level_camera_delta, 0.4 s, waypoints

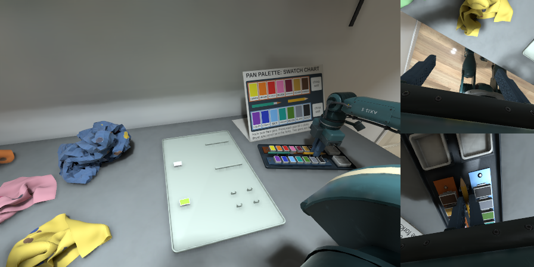R 446 447 494, 0 100 -1, -2 -1 -100, 9. L -309 195 28, 0 100 0, 87 0 50, 110. Base. Head -30 36. Camera 478, 0 59 81, 100 0 0

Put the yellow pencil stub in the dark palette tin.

R500490500500500499514 B500500500
